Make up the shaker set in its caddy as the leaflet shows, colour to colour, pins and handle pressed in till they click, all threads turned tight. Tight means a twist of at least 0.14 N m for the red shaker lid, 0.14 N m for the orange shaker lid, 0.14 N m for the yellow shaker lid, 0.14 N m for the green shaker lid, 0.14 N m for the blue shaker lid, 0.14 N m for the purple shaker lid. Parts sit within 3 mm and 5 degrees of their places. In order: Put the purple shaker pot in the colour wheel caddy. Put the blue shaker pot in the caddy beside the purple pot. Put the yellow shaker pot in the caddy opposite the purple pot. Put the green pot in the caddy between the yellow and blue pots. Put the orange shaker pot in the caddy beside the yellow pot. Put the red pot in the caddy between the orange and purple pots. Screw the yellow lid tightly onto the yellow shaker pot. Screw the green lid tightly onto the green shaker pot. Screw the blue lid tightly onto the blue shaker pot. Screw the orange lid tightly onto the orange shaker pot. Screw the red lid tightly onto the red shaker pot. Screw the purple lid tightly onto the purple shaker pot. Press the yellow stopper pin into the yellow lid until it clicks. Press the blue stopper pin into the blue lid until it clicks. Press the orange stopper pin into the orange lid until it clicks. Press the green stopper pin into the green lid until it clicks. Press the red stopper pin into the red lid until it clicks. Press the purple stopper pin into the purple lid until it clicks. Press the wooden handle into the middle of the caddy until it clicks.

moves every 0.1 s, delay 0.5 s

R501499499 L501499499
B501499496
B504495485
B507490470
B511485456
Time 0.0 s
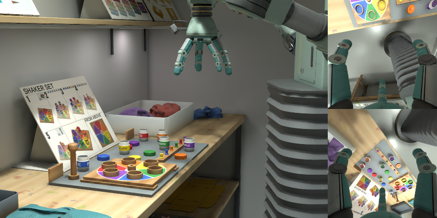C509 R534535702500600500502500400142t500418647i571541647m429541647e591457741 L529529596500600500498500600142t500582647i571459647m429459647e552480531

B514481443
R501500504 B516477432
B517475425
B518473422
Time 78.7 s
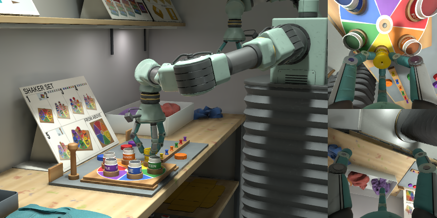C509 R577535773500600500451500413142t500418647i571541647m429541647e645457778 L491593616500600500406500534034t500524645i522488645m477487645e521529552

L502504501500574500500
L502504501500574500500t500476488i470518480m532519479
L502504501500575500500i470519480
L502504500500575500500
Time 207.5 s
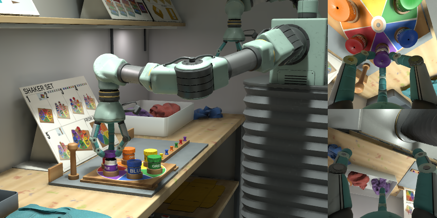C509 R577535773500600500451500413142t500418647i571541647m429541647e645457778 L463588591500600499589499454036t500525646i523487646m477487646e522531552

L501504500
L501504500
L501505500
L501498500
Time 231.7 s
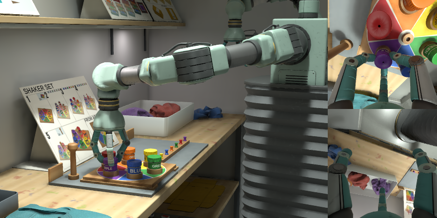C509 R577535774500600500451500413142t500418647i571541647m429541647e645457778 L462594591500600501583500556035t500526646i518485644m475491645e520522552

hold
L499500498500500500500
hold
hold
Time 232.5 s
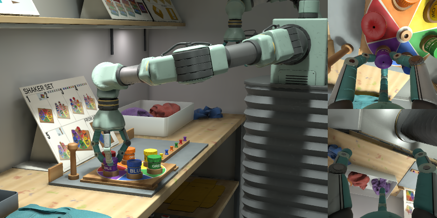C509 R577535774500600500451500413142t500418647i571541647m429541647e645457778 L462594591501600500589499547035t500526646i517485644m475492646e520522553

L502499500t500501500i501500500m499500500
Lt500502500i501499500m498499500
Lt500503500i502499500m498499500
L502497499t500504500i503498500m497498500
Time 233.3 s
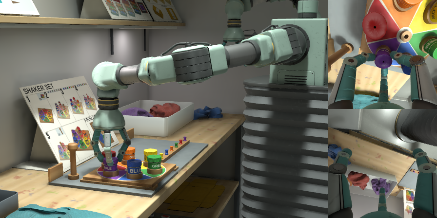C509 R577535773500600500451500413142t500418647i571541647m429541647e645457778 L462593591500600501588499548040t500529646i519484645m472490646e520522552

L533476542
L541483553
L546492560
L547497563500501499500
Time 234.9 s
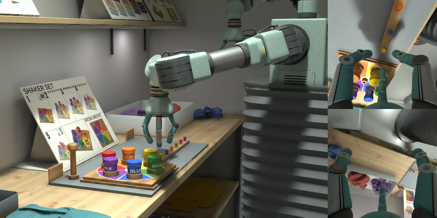C509 R577535774500600500451500413142t500418647i571541647m429541647e645457778 L498591639500600500588499547054t500535646i530482647m470482646e510528569

hold
L501499499
hold
L500499498
L500499499
hold
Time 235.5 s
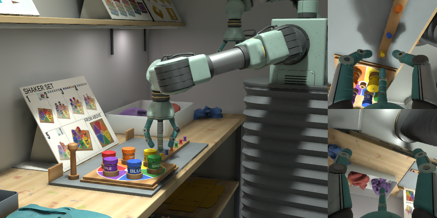C509 R577535773500600500450500413142t500418647i571541647m429541647e645457778 L499595640500600501588499547054t500535646i530482647m470482646e510530570

hold
L501504500t500496500i497503500m503502500
L502509501t500490500i496503500m509505500
L502515501499500500500t500495500i496503500
L502516500t500495500i496502500m504502500
L501514500i496502500m502501500
L501509499t500499500i499500500
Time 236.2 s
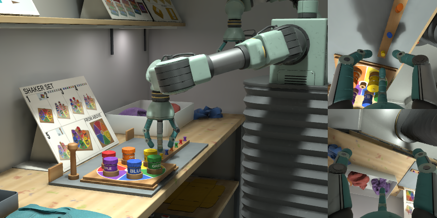C509 R577535773500600500451500413142t500418647i571541647m429541647e645457778 L499595640500600501588499547054t500535646i530482647m470482646e510530570

L501504500t500495499i493504498m507504498
Lt500499500i498501500m501501500
Lt500496499i495503499m504503499
Lt500501501i501500501m498499501
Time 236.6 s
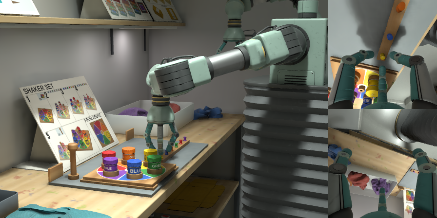C509 R577535773500600500451500413142t500418647i571541647m429541647e645457778 L499599640501600500588499547040t500528646i526485647m477487646e510532571

hold
Lt500498501i498501501m502501501
Lt500495500i496502500
Lt500494500m504502500
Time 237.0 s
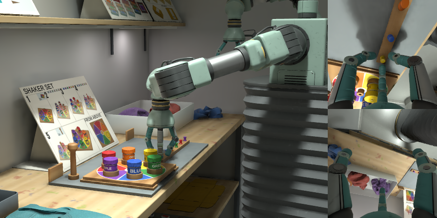C509 R577535773500600500451500413142t500418647i571541647m429541647e645457778 L499602640501600500588499547031t500524646i521488646m481489645e510534571

Lt500494500i495503500m504502500
Lt500495500m504502500
Lt500494500i496502500m504502500
Lt500494500i495503500m504502500
Lt500494500i495503500m504503500
Lt500494500i495503500m504503500
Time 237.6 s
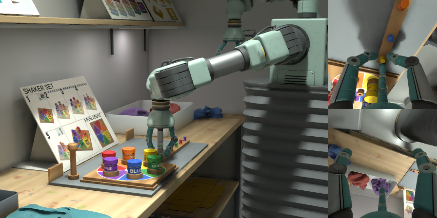C509 R577535773500600500451500413142t500418647i571541647m429541647e645457778 L499602641500600500588499547025t500520647i518490647m482490647e510534571

Li497502500m505503500
Lt500495497i493504496m507503496
Lt500490493i486508491m513507491
L500498499t500486491i481511487m518510487
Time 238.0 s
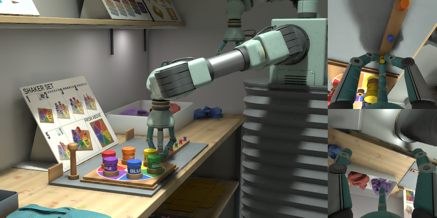C509 R577535773500600500451500413142t500418647i571541647m429541647e645457778 L499602641500600500588499547015t500513647i514492647m486492647e510534571

L500491499i483510488m516509489
L499481497t500488493
L497471490500500501500i484509489
L495466479
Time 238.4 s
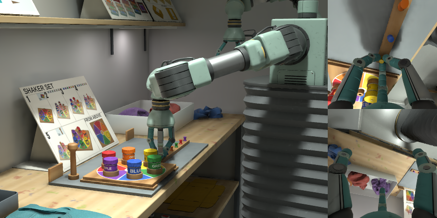C509 R577535773500600500451500413142t500418647i571541647m429541647e645457778 L499602641500600500588499547007t500509648i511494648m489494648e510534571

L490466465
L487469456
L485475453
L487481457
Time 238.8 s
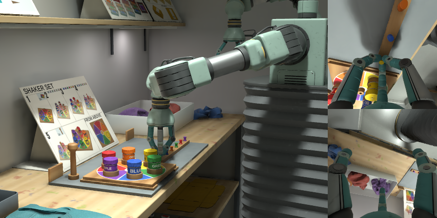C509 R577535773500600500451500413142t500418647i571541647m429541647e645457778 L499600640500600500588499547004t500508646i509495646m490494646e510533571

L489487465
L492493474
L495497483
L498500490
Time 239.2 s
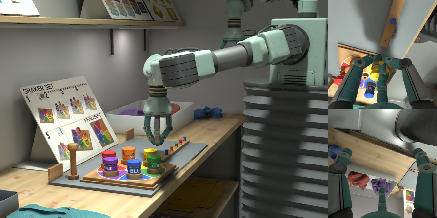C509 R577535773500600500451500413142t500418647i571541647m429541647e645457778 L496589631500600500588500547004t500507645i509495646m490494646e513525562

hold
Li484508490m516509490
hold
hold
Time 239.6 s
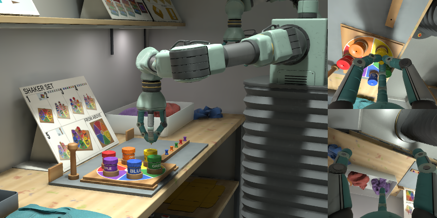C509 R577535773500600500450500413142t500418647i571541647m429541647e645457778 L492584619500600500588500547004t500507645i509495646m490494646e519520553

hold
hold
hold
L501499501
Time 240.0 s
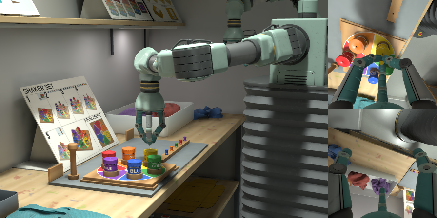C509 R577535773500600500451500413142t500418647i571541647m429541647e645457778 L491584615500600500589500547004t500507645i509495646m490494646e520520551

hold
hold
hold
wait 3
L502499500
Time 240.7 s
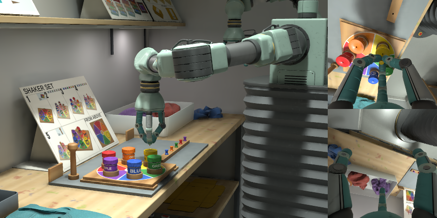C509 R577535773500600500451500413142t500418647i571541647m429541647e645457778 L491584615500600500588500547004t500507645i509495646m490494646e520520551

L503502501
L503504501
L503505501
L502505500
L501505500
L501505500
L501505500
L501505500
L501505500
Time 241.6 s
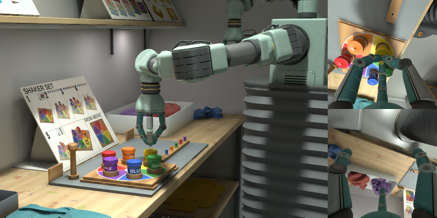C509 R577535773500600500451500413142t500418647i571541647m429541647e645457778 L492586616500600500589500547004t500507645i509495646m490494646e520521551

L501506499
L501508499
L501509499
L501510499
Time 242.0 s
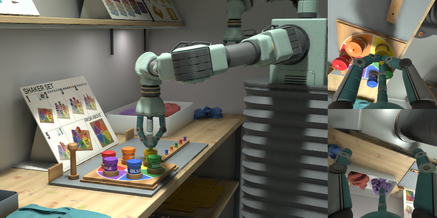C509 R577535773500600500451500413142t500418647i571541647m429541647e645457778 L492588616500600500589500547004t500507645i509495646m490494646e520521552

L501508499
L501499499
hold
hold
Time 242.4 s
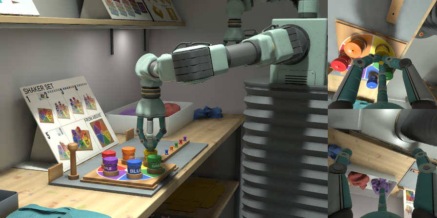C509 R577535773500600500451500413142t500418647i571541647m429541647e645457778 L492589616500600500588500547003t500507645i509495646m490494646e520522552

hold
hold
hold
L501499500500499500500t500493497i491505495m509505495
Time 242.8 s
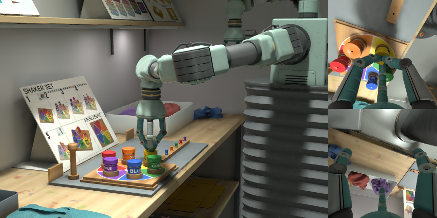C509 R577535773500600500450500413142t500418647i571541647m429541647e645457778 L492590616499600500588501547003t500507645i509495645m490494645e520522552

L501498500500498500500t500499500i499501500m501501500
Lt500501500i501499500m499499500
Lt500503500i502499500m498499500
L501498499t500503499i503498499m497498499
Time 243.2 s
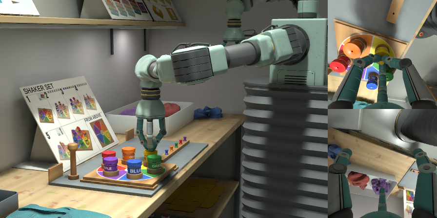C509 R577535773500600500451500413142t500418647i571541647m429541647e645457778 L492590616500600500588500547003t500507645i509495646m490494646e520522552

L501496500t500509500i506496500m494496500
L501489500t500509500i507496500m493496500
L502482503t500507501i505498501m496498501
L504479509i502499501m499500501
